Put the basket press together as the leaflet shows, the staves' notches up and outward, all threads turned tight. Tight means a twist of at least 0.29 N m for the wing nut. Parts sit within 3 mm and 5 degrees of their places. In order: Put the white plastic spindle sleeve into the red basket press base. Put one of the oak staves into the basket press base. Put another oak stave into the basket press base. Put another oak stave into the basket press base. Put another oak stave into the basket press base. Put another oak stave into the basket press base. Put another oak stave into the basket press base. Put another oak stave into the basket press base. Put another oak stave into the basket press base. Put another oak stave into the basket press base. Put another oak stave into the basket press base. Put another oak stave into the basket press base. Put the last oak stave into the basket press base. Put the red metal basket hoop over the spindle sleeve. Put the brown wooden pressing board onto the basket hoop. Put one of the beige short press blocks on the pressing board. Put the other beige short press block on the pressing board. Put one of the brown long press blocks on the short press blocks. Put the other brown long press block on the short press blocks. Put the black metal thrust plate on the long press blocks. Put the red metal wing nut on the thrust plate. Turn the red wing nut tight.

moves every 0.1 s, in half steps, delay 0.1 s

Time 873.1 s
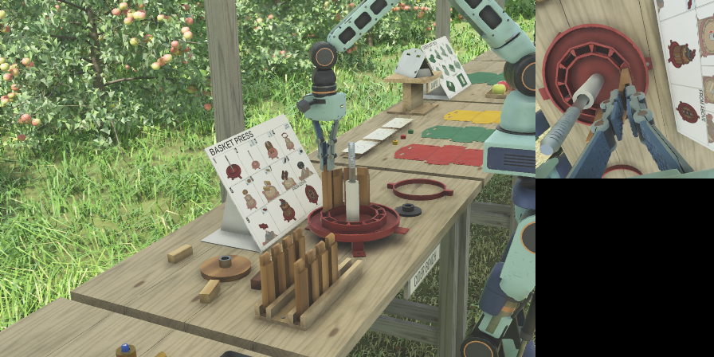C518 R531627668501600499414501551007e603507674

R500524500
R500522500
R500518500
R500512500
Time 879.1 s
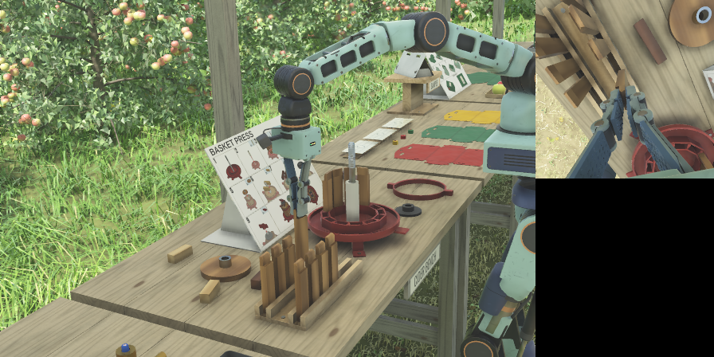C518 R510629599500600500435500576007e586542637

R526486583502592499500
R527486585502592499500
R527486585499590498500
R525486586499592498500
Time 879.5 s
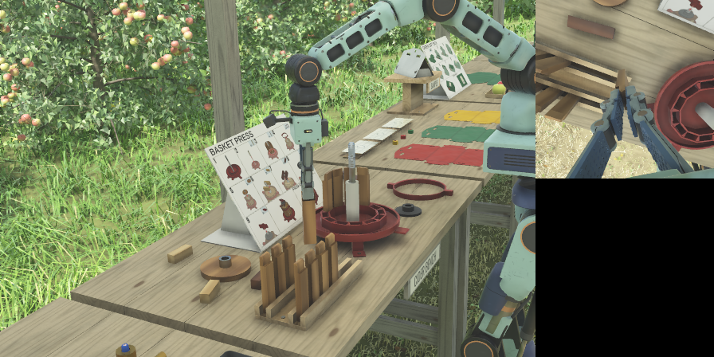C518 R516626617499600499500501600007e593525643

R524486584501592497500
R526486583501592497500
R526486583502592499500
R527486585502592499500
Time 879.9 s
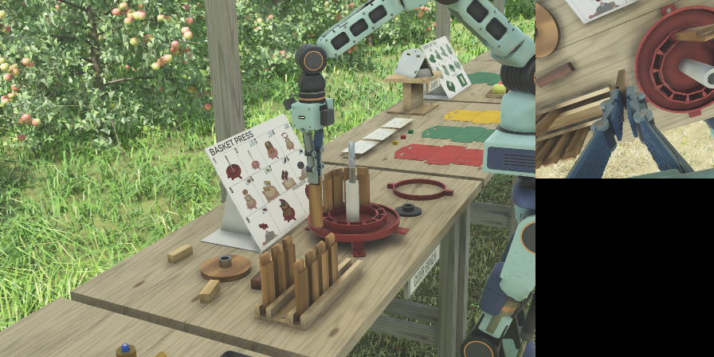C518 R521623636500600499565501576007e599515647

R526488583502592499500
R525490581500588500500
R521496572500580500500
R513510549501554497500
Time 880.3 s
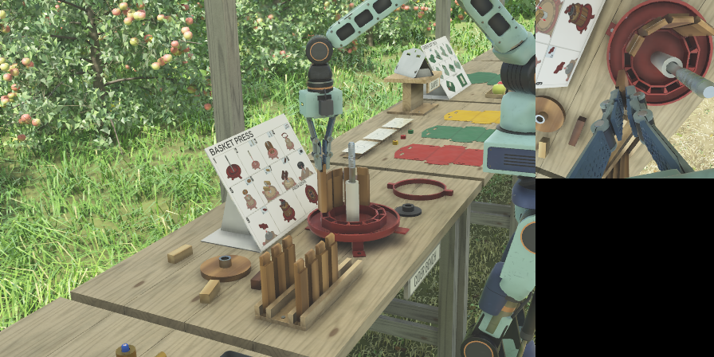C518 R527621654499600499598501518007e604509650

R507524523501526497500e494508492
R502518508502508499500
hold
R500500500
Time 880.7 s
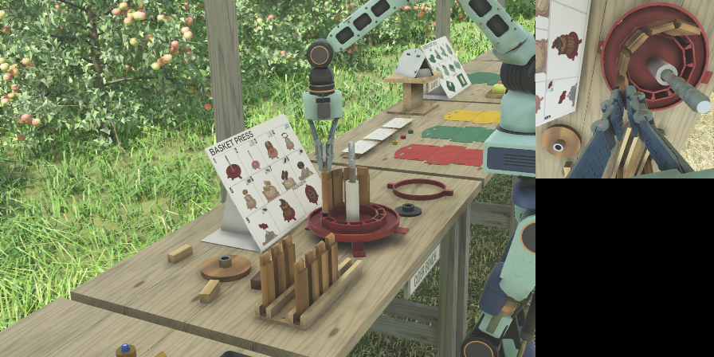C518 R528624659500600500600500499007e604510650

hold
hold
hold
R501506502
R501514502
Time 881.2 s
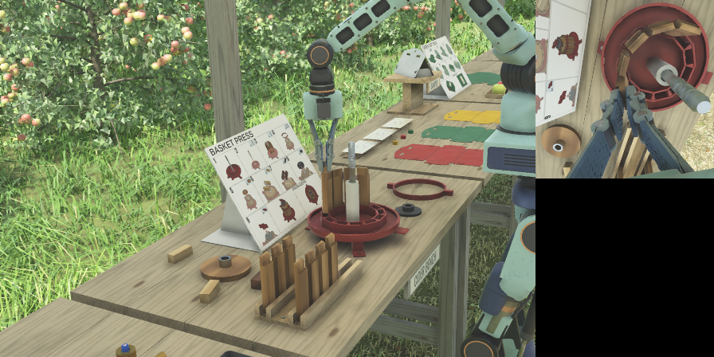C518 R528624659500600500600500499007e604510650

R501518502500502500500
R500518500
R500522500
R500524500
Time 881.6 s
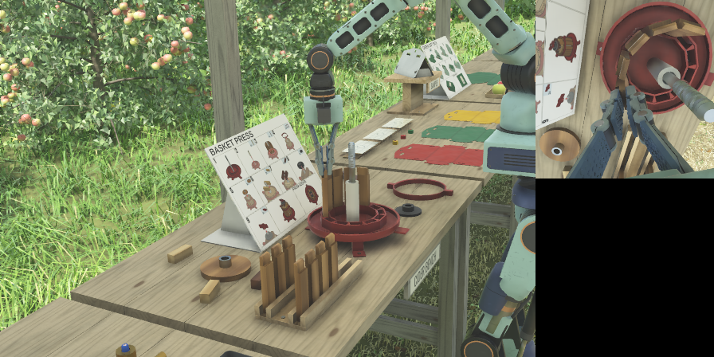C518 R529628660500600500600500498007e603511650

R500524500
R500518500
R500510500
hold
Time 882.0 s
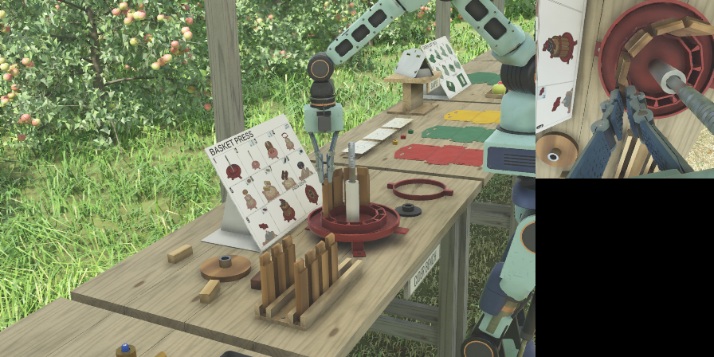C518 R529633659500600500600500499007e601513649

hold
R500502500500500500517
hold
hold
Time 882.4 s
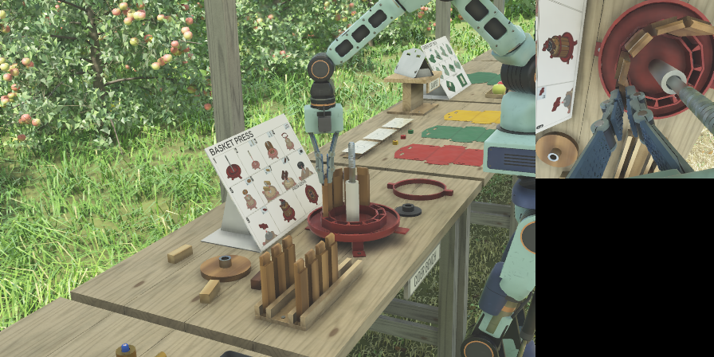C518 R529633659500600500600500499008e601513649

hold
R500500500
hold
hold
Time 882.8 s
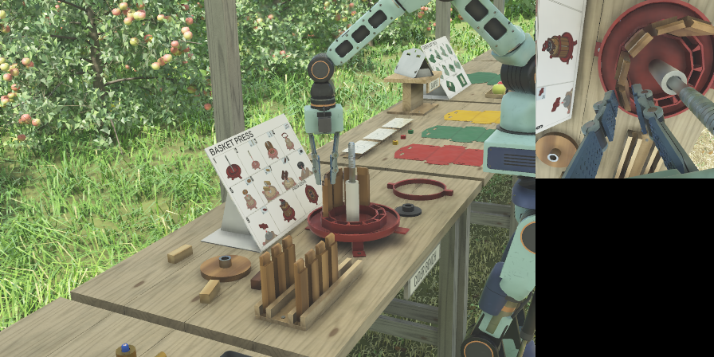C518 R529633659500600500600500499024e601513649

hold
R500482500
R500464496
R499460471500504500500
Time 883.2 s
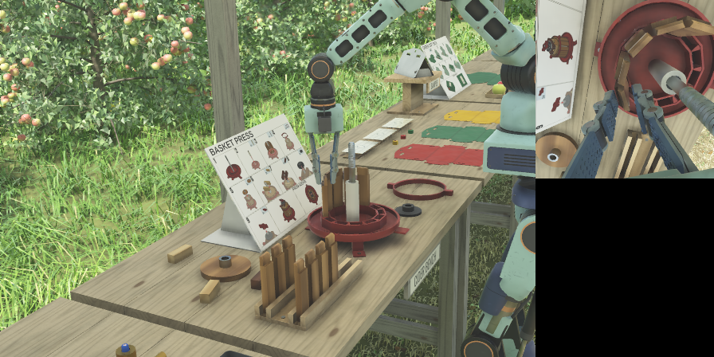C518 R529632659500600500600500499024e601512650

R497470441500510500500
R495484404500518500500
R495498382500522500503
R494504371500524500500
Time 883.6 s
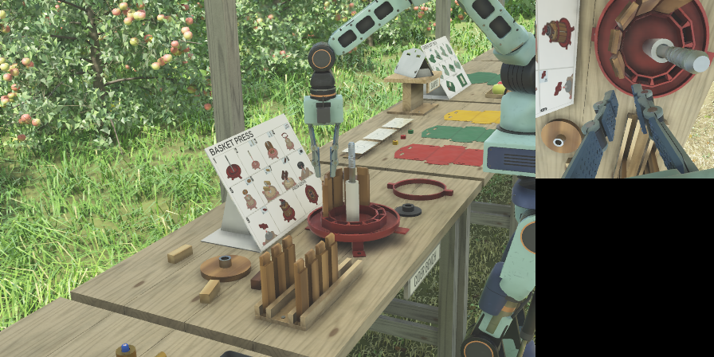C518 R528625647500600500600500491024e605511644

R495502369500524500500
R495500370500524500500
R495502373498524501500
R494504371498524501500
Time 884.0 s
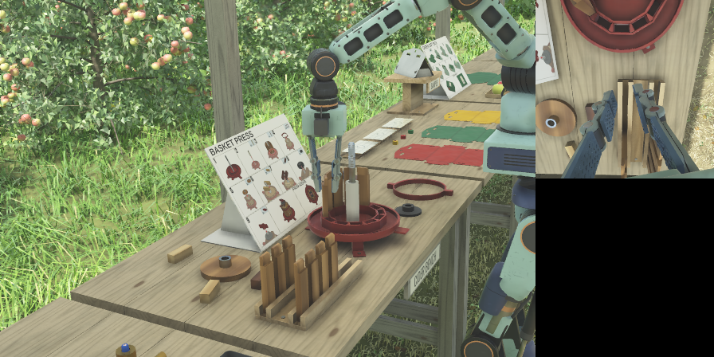C518 R527625619500600501596500473027e605518631

R495502373498524501500
R494504376498524501500
R494510389498522501500
R496520426498514501500
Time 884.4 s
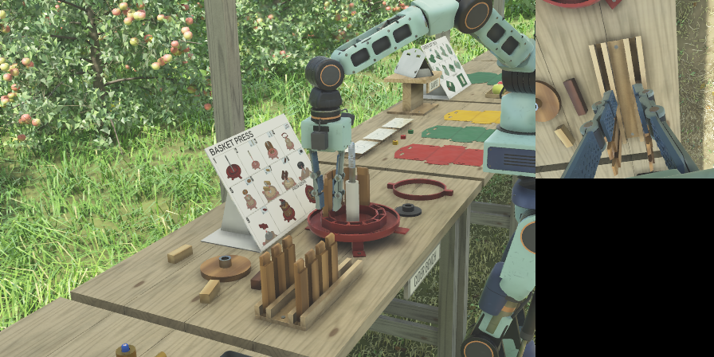C518 R525626590500600501589500455027e604530619

R498528465498506501500
R499518489
hold
hold
